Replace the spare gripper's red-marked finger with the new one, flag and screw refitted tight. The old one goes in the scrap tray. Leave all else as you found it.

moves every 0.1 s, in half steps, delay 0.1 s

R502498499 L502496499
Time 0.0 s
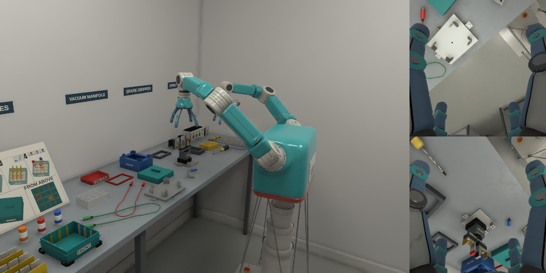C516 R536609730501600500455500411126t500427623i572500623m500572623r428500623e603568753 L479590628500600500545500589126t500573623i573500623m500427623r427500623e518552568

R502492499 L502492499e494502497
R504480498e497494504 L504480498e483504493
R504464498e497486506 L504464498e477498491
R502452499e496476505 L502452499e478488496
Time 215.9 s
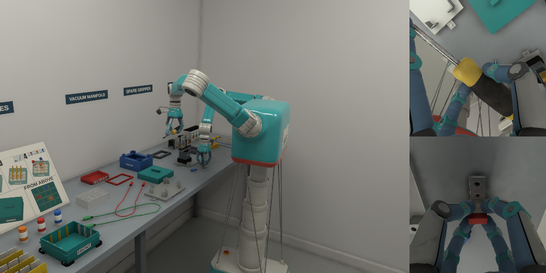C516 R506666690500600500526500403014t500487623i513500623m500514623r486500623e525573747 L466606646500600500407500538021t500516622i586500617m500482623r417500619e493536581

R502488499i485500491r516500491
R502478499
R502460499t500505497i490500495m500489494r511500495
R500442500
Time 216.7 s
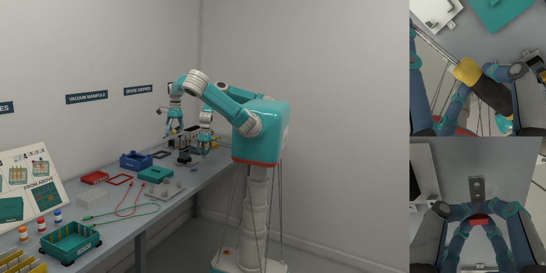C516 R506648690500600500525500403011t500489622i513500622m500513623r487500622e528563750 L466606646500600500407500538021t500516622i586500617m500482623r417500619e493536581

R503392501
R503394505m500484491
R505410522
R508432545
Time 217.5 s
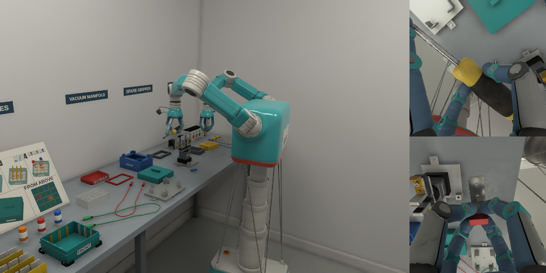C516 R508617708500600500525500403011t500489622i513500622m500513623r487500622e540545767 L466606646500600500407500538021t500516622i586500617m500482623r417500619e493536581

R514488608e559496578
R513488606
R515486605
R515488605
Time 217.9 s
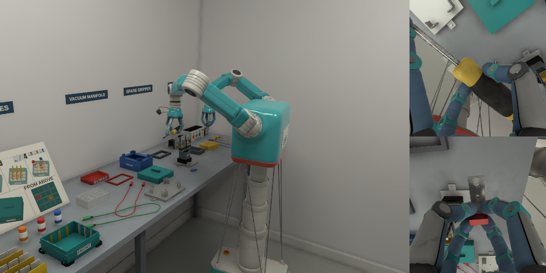C516 R511615731500600500525500403011t500489622i513500622m500513623r487500622e553545784 L466606646500600500407500538021t500516622i586500617m500482623r417500619e493536581

R514488608
R513486606
R514486599
R511488589i485501492r515501492
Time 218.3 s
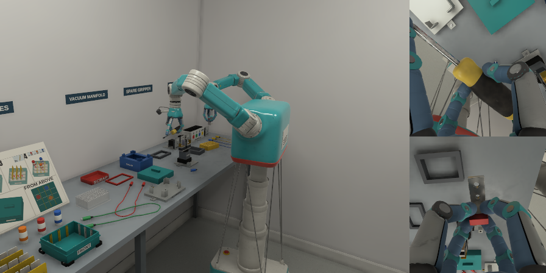C516 R514613754500600500526500403011t500489622i513500622m500513623r487500622e568548797 L466606647500600500407500538021t500516622i586500617m500482623r417500619e493536581

R508490566i485501492r515501492
R505492540i485501492r515501492
R503494519i485501492r515501492
R503496505503500501500i485501492r515501492
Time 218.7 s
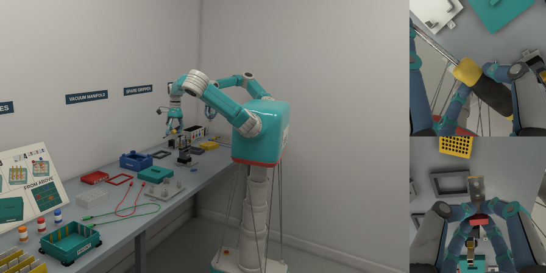C516 R515612767500600500526500403011t500489622i513500622m500513623r487500622e577550803 L466606647500600500407500538021t500516622i586500617m500482623r417500619e493536581

Ri485501492r515501492
Ri485501492r515501492
Ri485501492r515501492 B500500499
Ri485501492r515501492 B497500492
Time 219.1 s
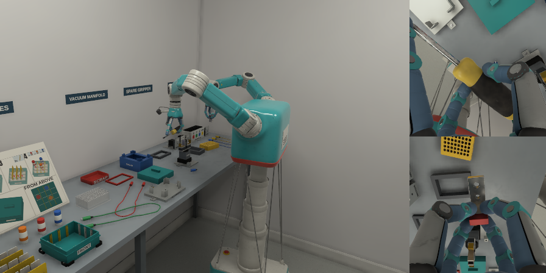C516 R515612767500600501526501403011t500489622i513500622m500513623r487500622e577550803 L466606646500600500407500538021t500516622i586500617m500482623r417500619e493536581

Ri485502491r515502491 B493500479
Ri485502491r515502491 B488500464
Ri485502491r515502491 L507494501 B483499451
R506496499i485502492r515502492 B479498439
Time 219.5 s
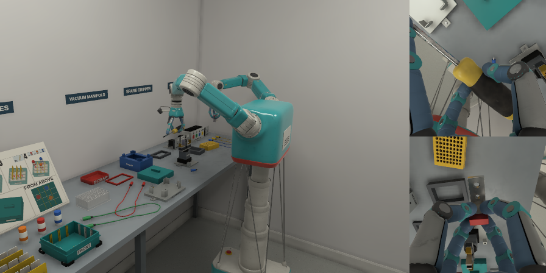C516 R525612769500600501519501402011t500489622i513500622m500513623r487500622e587550801 L468606652500600500410500544021t500516622i586500617m500482623r417500619e491536584

Ri485502492m500483491r515502492 B477497428
R501498502i485502491r515502492 L499498503 B476496418
R501498502i485502491r515502492 B476495412
Ri485502491r515502492 B477493409
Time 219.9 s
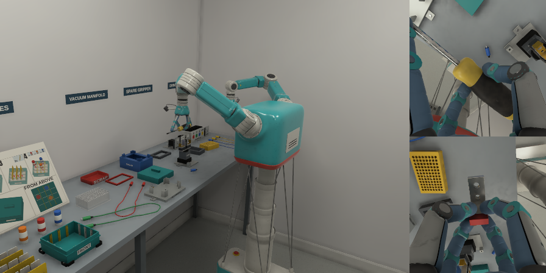C516 R551612772500600501503501400011t500489622i513500622m500513623r487500622e615550794 L475606666500600500418500558021t500516622i586500617m500482623r417500619e487536594

Ri485502491r515502492 B479492412
Ri485502491m500483490r515502492 B482490419
Ri485502491r515502492 B486488430
Ri485502492r515502492 B491487447
